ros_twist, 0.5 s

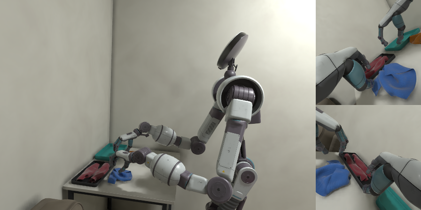R 746 -35 125, 26 17 -95, 80 52 32, 44, tips 21 26 153, 30 90 155, 6 91 155. L 701 168 103, 45 -18 -88, -81 34 -48, 42, tips 21 -27 153, 30 -89 155, 6 -89 155. Base. Camera 266 1400 704, 16 -98 -14, -98 -17 6

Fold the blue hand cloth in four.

right_twist: {linear: {x: 0.000, y: 0.000, z: 0.000}, angular: {x: 0.00, y: 0.00, z: 0.00}}
right_gripper: {position: 0.044}
right_thumb: {thumb_x: 0.000, thumb_y: 0.000, thumb_z: 0.000}
right_index: {index_x: 0.000, index_y: 0.000, index_z: 0.000}
right_middle: {middle_x: 0.000, middle_y: 0.000, middle_z: 0.000}
left_twist: {linear: {x: -0.027, y: -0.105, z: -0.044}, angular: {x: -0.13, y: -0.28, z: -0.03}}
left_gripper: {position: 0.042}
left_thumb: {thumb_x: 0.000, thumb_y: 0.000, thumb_z: 0.000}
left_index: {index_x: 0.000, index_y: 0.000, index_z: 0.000}
left_middle: {middle_x: 0.000, middle_y: 0.000, middle_z: 0.000}
cmd_vel: {linear: {x: 0.000, y: 0.000}, angular: {z: 0.000}}
